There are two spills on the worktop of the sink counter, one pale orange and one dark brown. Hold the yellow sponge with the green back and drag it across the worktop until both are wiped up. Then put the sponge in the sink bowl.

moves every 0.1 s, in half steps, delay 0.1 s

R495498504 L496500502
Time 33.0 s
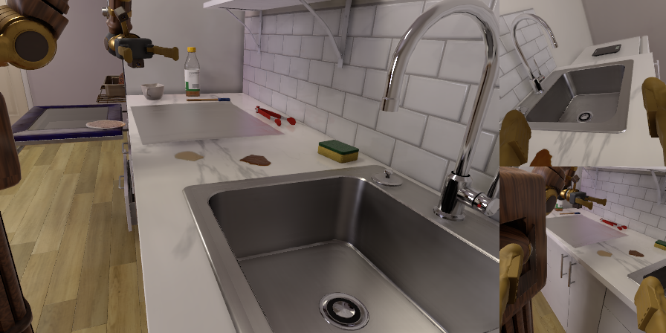C523 R392508320525507597595517474100e306471270 L444517450565507424424503435100e420447463

L501502505
L509504505502496501500
L524510507504490505500
L543518510509484508500
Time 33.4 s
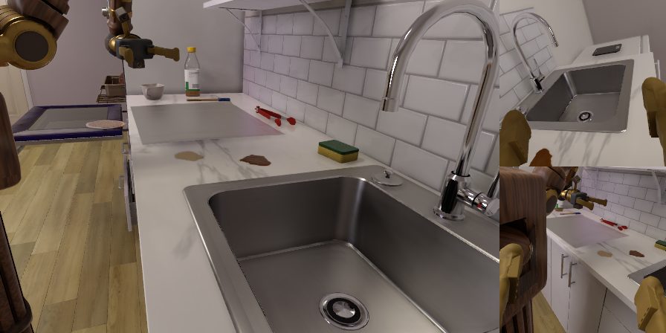C523 R392508320525507597595517474100e306471270 L445518450565508425424503435100e420448463

R497500501 L566528514512478512500
L587538518516472517500
L606544522516466519500
L615546523517462522500
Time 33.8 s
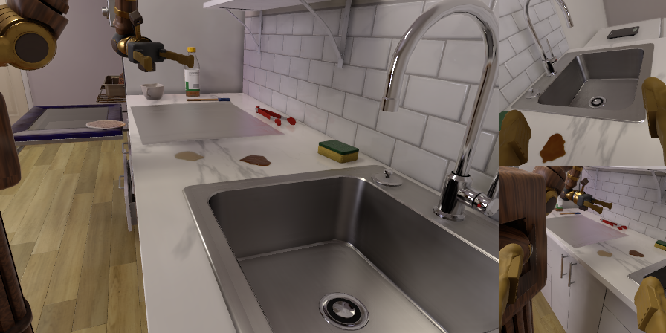C523 R392508320525507597595517474100e306471270 L457523452573517433432502427100e423447459

L621548524518460525500e536504402
L621550524517458526500e537508396
L621550524514458527500e537514396
L621550524514456527500e537518401
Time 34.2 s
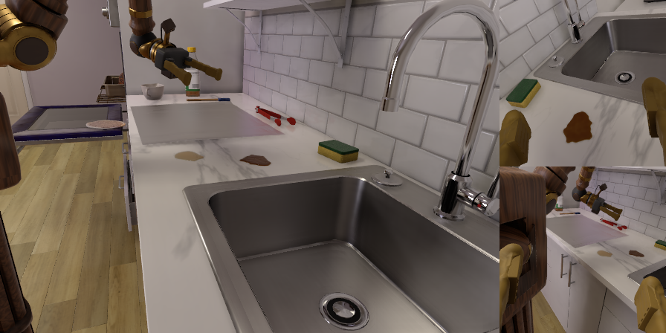C523 R392508320525507597595517474100e306471270 L474530455580531449446502416100e428448448

L622550523511456528500e536524402
L623550521509456527500e539532404
L622552518506454525500
L622552515505454522500
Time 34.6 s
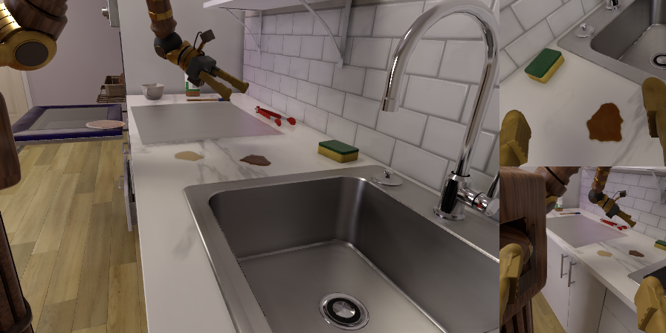C523 R392508319525507597595517474100e306471270 L496539458584548473469501405100e433450436

L621552513504452521500
L620552510503452518500
L620550507500450516500
L618550506499450513500
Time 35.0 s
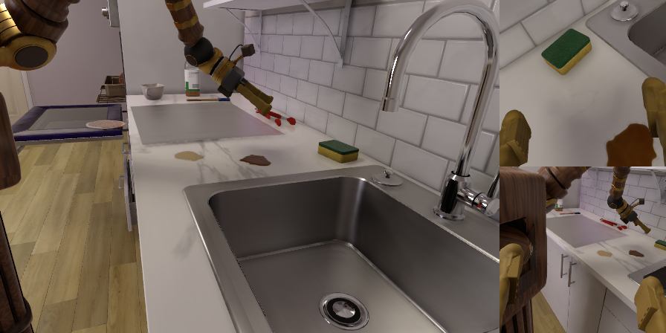C523 R392508319525507597595517474100e306471270 L516548460581558496494501400100e439457427

L616550502498450511500
L614550501499448509500
L611550497499450506500
L606550494497450505500
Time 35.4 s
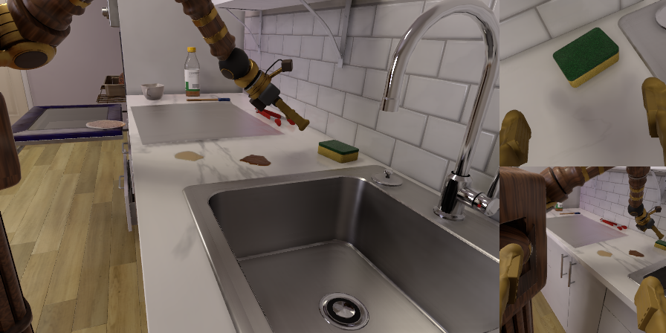C523 R392508320525507597595517474100e306471270 L535556460576563517522500402100e445467421

L593546493499454502500
L579540494499460502500e543608510
L557528495500470500500e536594517
L539516498501478498500e528574524
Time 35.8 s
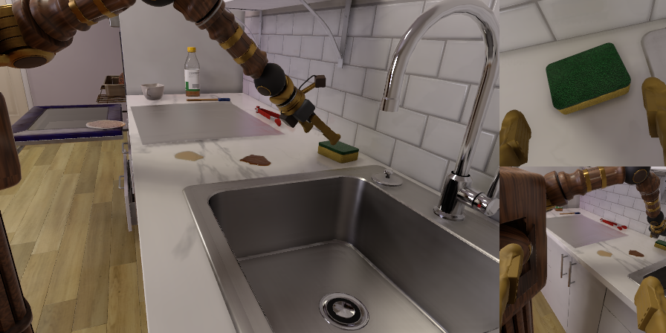C523 R392508319525507597595517474100e306471270 L550564459568565534545500410100e452481420

L521506501
hold
hold
L496500500
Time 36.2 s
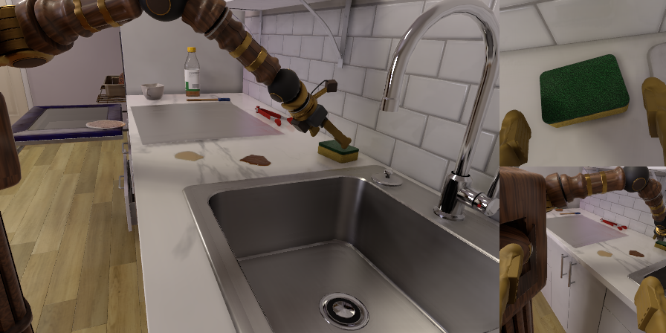C523 R392508320525507597595517474100e306471270 L555566459565565539552500414100e455487423

L495500501500500500500
hold
hold
hold
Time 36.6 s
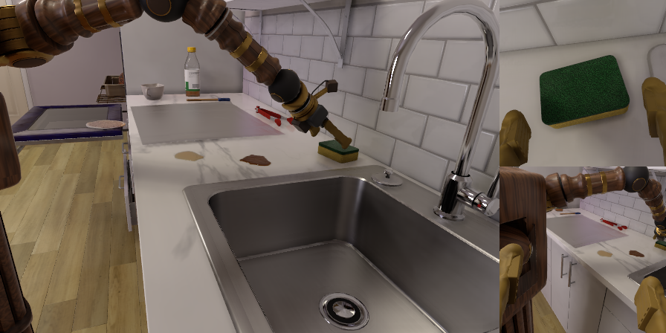C523 R392508320525507597595517474100e306471270 L555566459565565539552500414100e455487423

hold
hold
L491498499
hold
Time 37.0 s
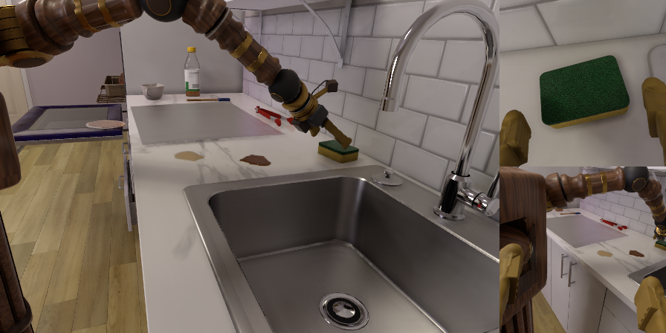C523 R392508319525507597595517474100e306471270 L555566459565565540552500414100e455487423

L491498499
hold
hold
L496506502
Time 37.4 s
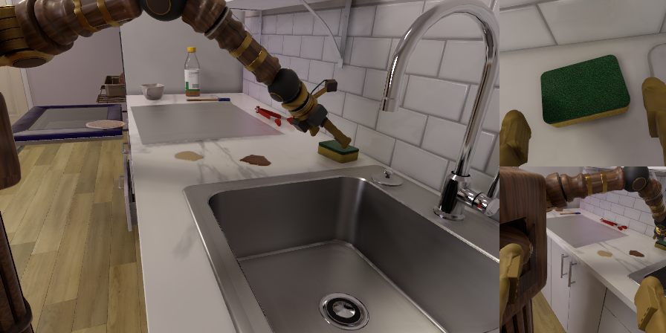C523 R392508319525507597595517474100e306471270 L555566459565565540552500414100e455487423

L500516504
L506532509500500500500
L513544513500498500500
L516548517
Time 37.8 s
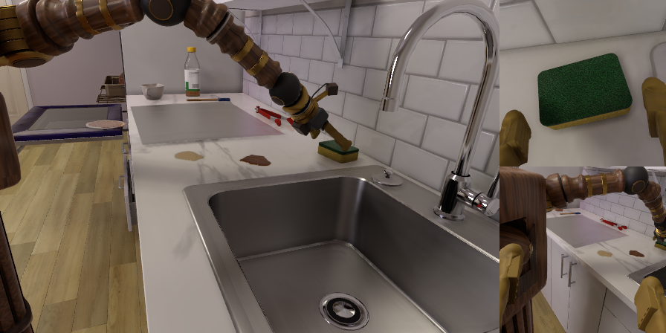C523 R392508319525507597595517474100e306471270 L556568460565565540552500414100e456489424

L516542517
L512532514
L509520512
hold
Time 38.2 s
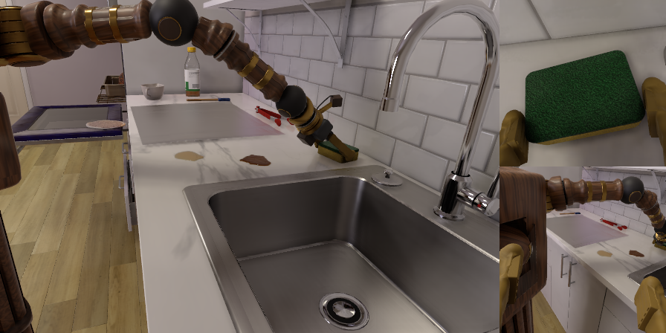C523 R392508320525507597595517474100e306471270 L560575463564565540553500415100e458498429

hold
L493498500
L492498498501500498490
L491498499500500500490
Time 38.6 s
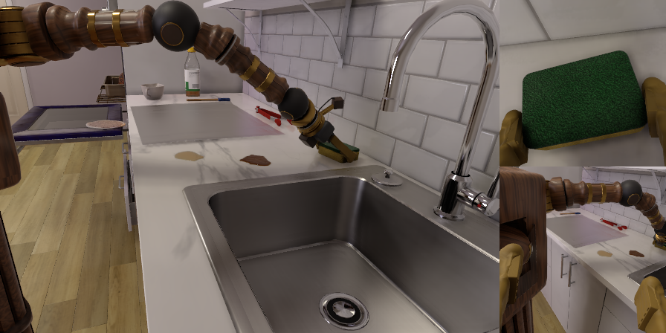C523 R392508319525507597595517474100e306471270 L561576464565565540553500415100e458501431

L489498498500500500490
L489498498500500500490
L489498498500500500490
L490500497501502498490
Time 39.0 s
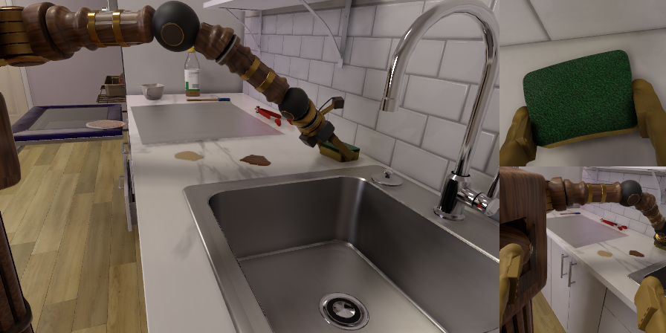C523 R392508319525507597595517474100e306471270 L561576464564565541553500415081e458501431

hold
hold
L491500499500500500500
hold
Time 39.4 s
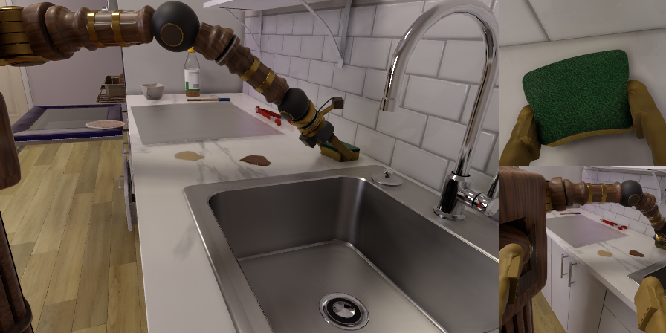C523 R392508319525507597595517474100e306471270 L561576463565564540553500415073e458501431

hold
L489498498
hold
hold
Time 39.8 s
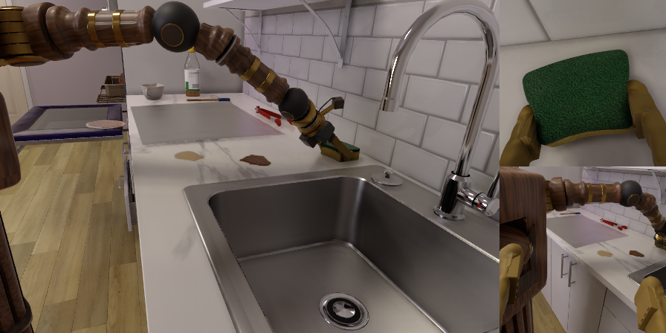C523 R392508319525507597595517474100e306471270 L561576464564565541553500415073e458501431

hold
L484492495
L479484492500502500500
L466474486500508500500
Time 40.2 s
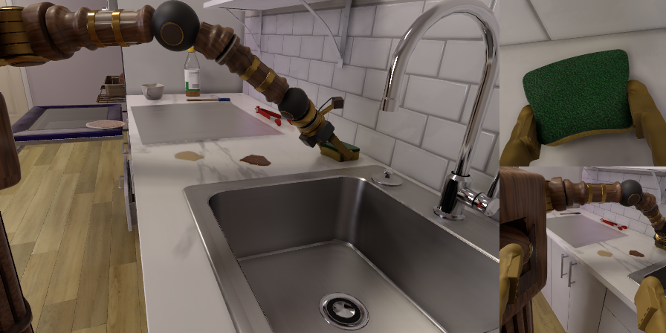C523 R392508320525507597595517474100e306471270 L561576463564565541553500415073e458501431

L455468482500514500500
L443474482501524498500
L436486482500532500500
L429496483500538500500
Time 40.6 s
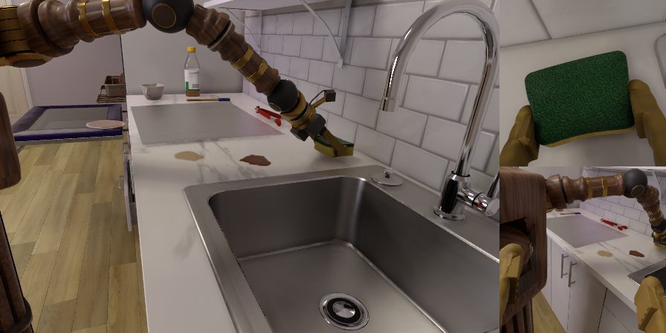C523 R392508320525507597595517474100e306471270 L556572461567565536548500412077e456492425

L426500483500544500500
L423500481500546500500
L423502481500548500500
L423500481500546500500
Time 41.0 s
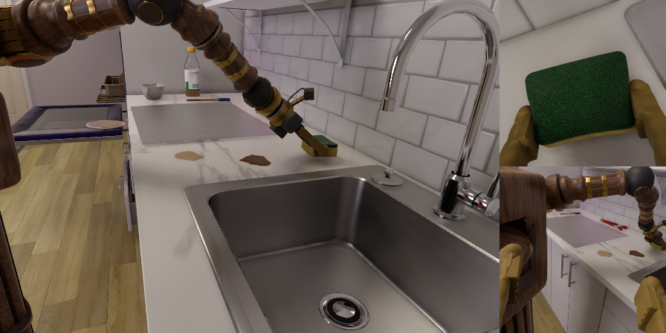C523 R392508319525507597595517474100e306471270 L544571458574564518524500403078e453489413

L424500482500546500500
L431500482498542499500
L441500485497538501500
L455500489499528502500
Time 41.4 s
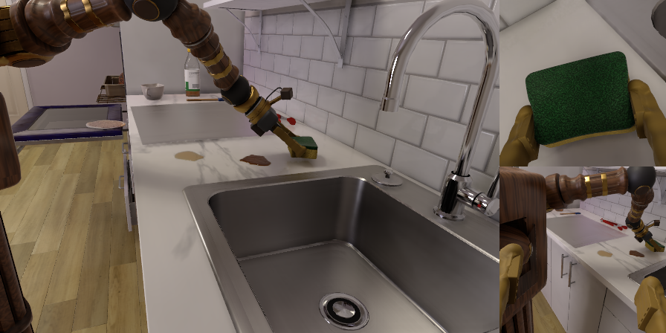C523 R392508319525507597595517474100e306471270 L533571455577564500499500400074e452487411

L468500495499520502500
L481500496
hold
hold
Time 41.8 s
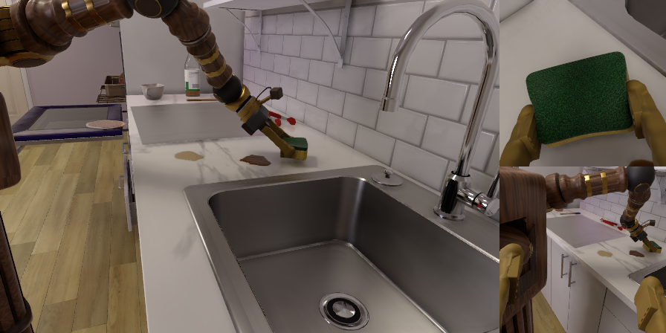C523 R392508319525507597595517474100e306471270 L528571453576564492489500401073e452486413

hold
hold
L487506502
L477514500
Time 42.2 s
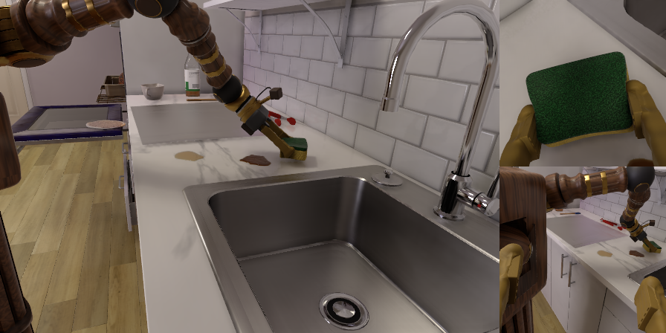C523 R392508319525507597595517474100e306471270 L528571453576564491488500401073e452486413

L461524499
L444530499500502500500
L427524498500508500500
L412516498500514500500e498516480
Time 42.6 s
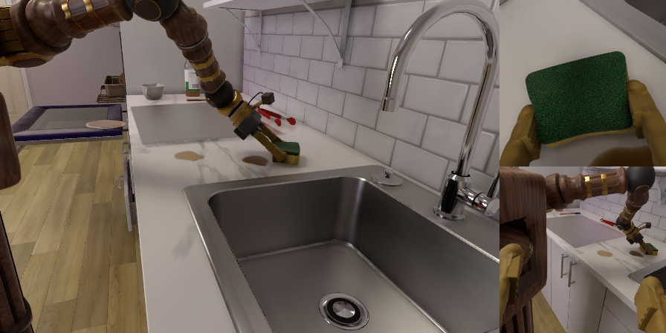C523 R392508319525507597595517474100e306471270 L522575453576564491488500401073e452487412

L402508496500518500500e498516480
L394504497500520500500
L393502496500522500500
L392502497499522502500
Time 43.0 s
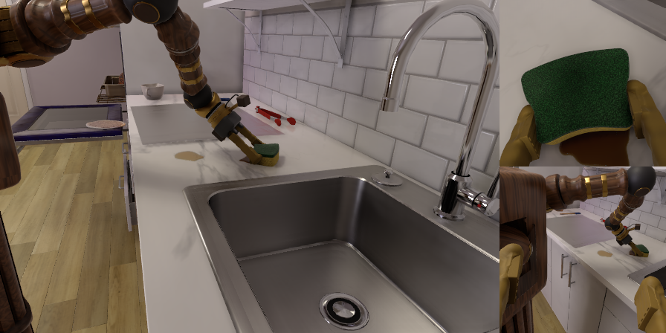C523 R392508319525507597595517474100e306471270 L507576452575564484479500402073e452489410

L392502497499522502500
L392502497499522502500e504516500
L391502499499524502500e507522504
L391502502500524500500e509528508
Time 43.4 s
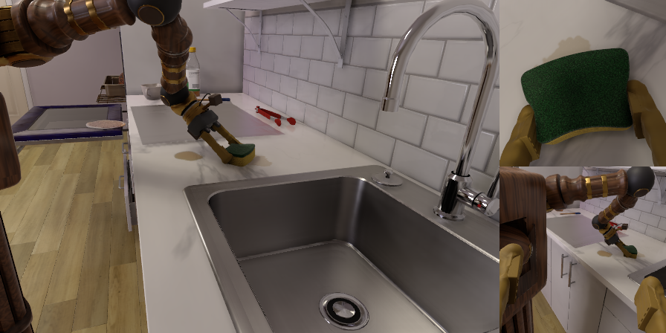C523 R392508319525507597595517474100e306471270 L490577451573564475467500405073e453489413

L391502506499526502500e511534516
L391500514499530502500e513526536
L393500522499534502500e513512567
L394500532499538502500e512500589
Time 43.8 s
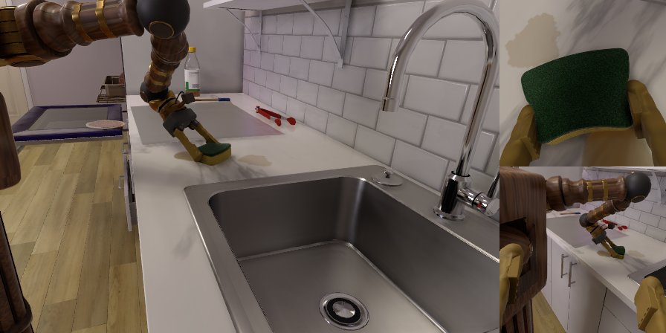C523 R392508319525507597595517474100e306471270 L473576452568564465454500411073e456494418

L400502538500540500500e506494602
L405502541500540500500e499488602
L419500537498536499500e494484587
L431494533499530502500e488478565
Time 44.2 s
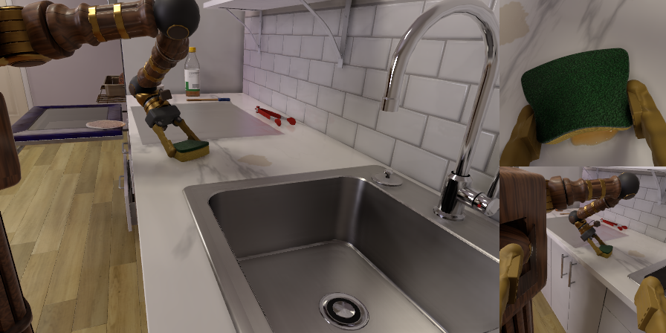C523 R392508319525507597595517474100e306471270 L458577457560564452437501423073e458495437

L449480525499520502500e486464534
L465464516e486446508
L488460500500502500500e485434482
L512466484500496500500e488434455
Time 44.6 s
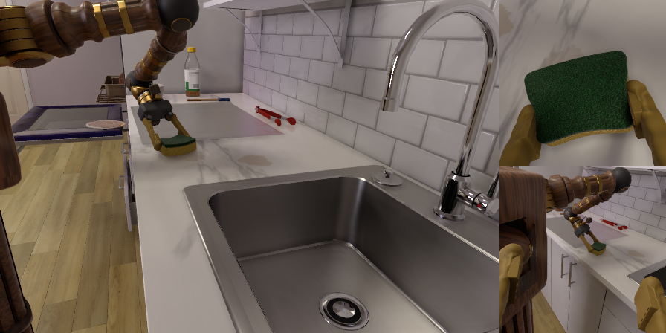C523 R392508320525507597595517474100e306471270 L450573461554564445429500430073e455492449

L543478463500490500500e490436424
L566484444500484500500e490438393
L587486429502480501500e483434373
L598488419501476503500e475434361
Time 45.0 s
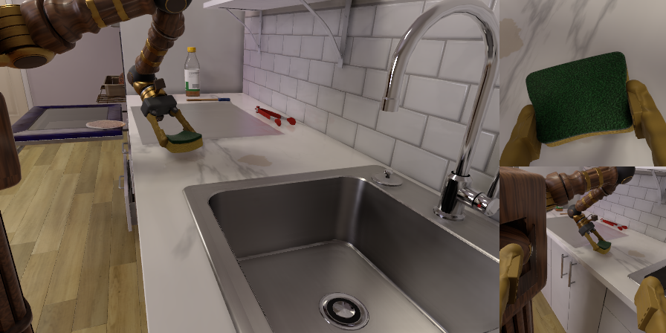C523 R392508320525507597595517474100e306471270 L457570454556565449433500426073e453483444

L604486413501474503500e464436359
L604486413499474502500e458444365
L595486420500476500500e457456378
L582488430500480500500e458468395
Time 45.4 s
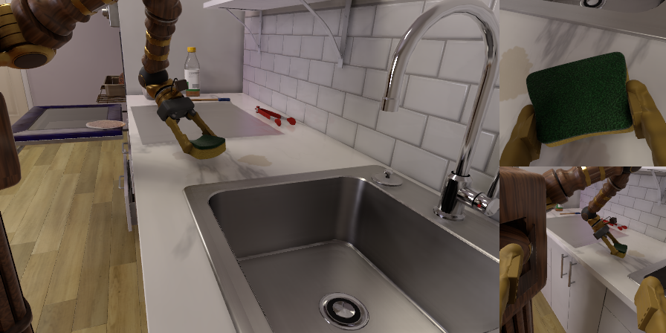C523 R392508319525507597595517474100e306471270 L474568441562566457443499418073e449473426

L562492448500484500500
L541494467500490500500
L522496483500494500500
hold
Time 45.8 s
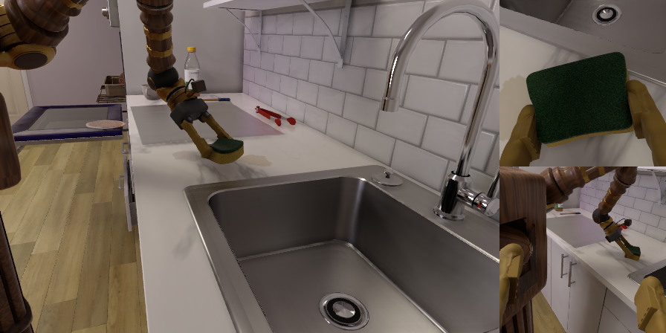C523 R392508319525507597595517474100e306471270 L484567432565566463451499413073e444468414

hold
hold
hold
hold
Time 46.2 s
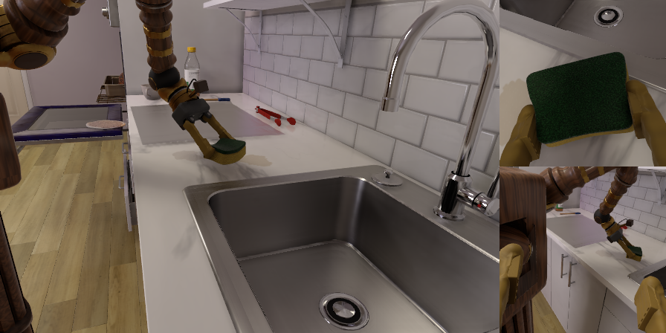C523 R392508319525507597595517474100e306471270 L485567431566566463451499413073e443467413

hold
L497500505
hold
hold
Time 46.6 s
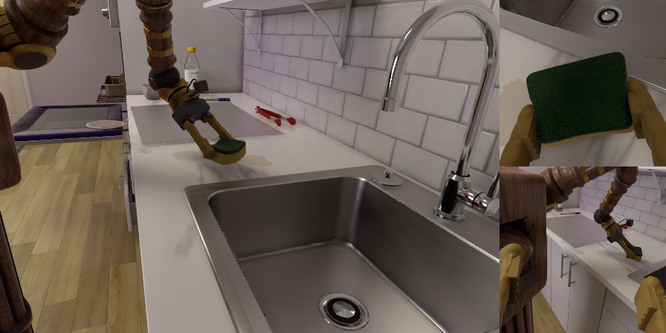C523 R392508319525507597595517474100e306471270 L485567431566566463451499413073e443467413

L505500499500498500500
L516500489500496500500
L535500472500490500500
L556498454502486501500
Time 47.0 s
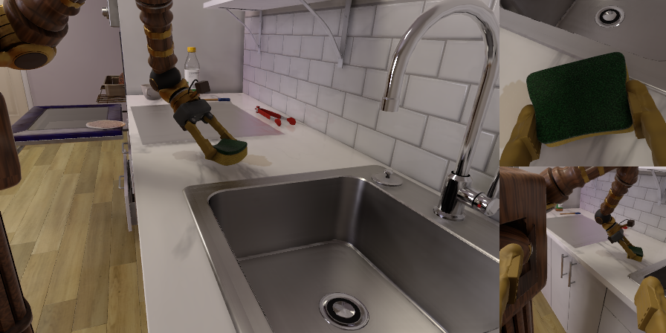C523 R392508320525507597595517474100e306471270 L487567430566566464452499412073e443467412

L578498437502482501500e471506424
L593496423502478501500
L603498415502476501500
L606498410500474500500
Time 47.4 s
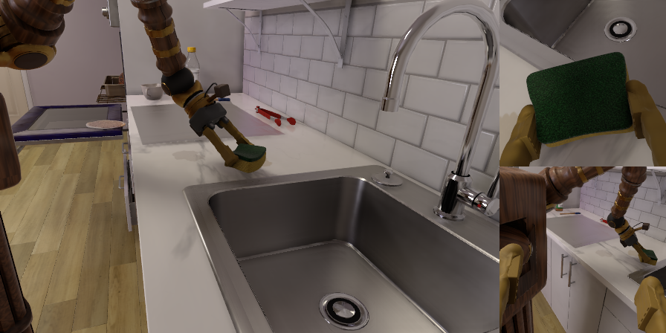C523 R392508320525507597595517474100e306471270 L498567422568567470460500408073e439467404

L606498410499474502500
L606498410499472502500
L608498411501472503500
L605500412502474501500
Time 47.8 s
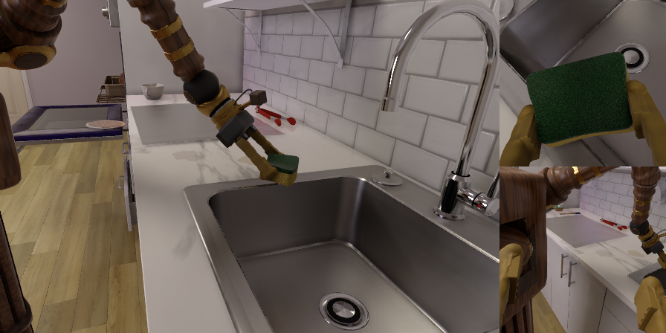C523 R392508320525507597595517474100e306471270 L517567406571568481475499403073e436468396

L600514416502476501500e528580470
L594534422501478503500e540600477
L581568437501482503500
L563596454501486503500
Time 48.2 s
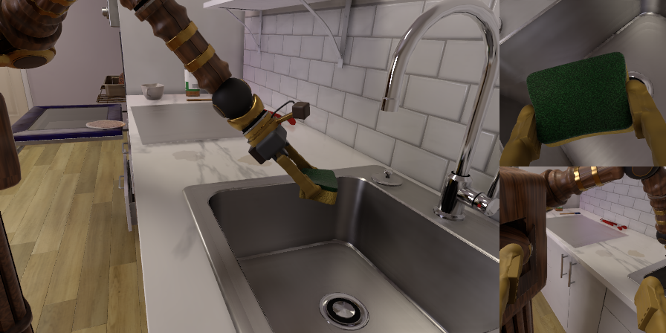C523 R392508319525507597595517474100e306471270 L534570392572569491488500401073e437476391

L543620475501492503500
L525634489500496504500
L515642498500500504500
L508644502501500505500
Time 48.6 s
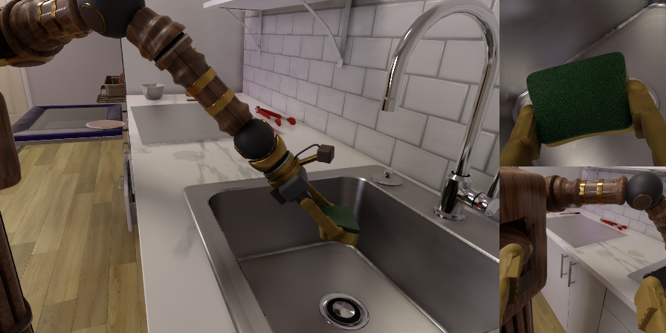C523 R392508319525507597595517474100e306471270 L542589386570571495494500400073e444494389

L502630504
L497612505501502503500
L493586508501502503500
L490568505
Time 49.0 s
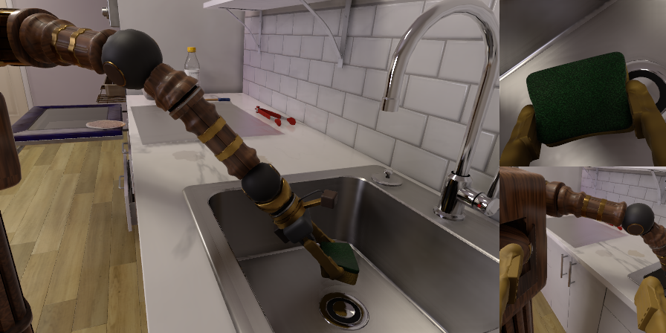C523 R392508319525507597595517474100e306471270 L545609386569573496494500400073e448514394

L487550506
L482538506
L479524504
L477512503
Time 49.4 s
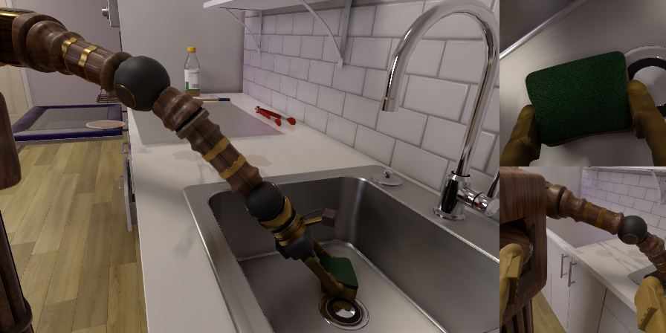C523 R392508320525507597595517474100e306471270 L546617386568573496494500400073e450525399

hold
hold
hold
hold
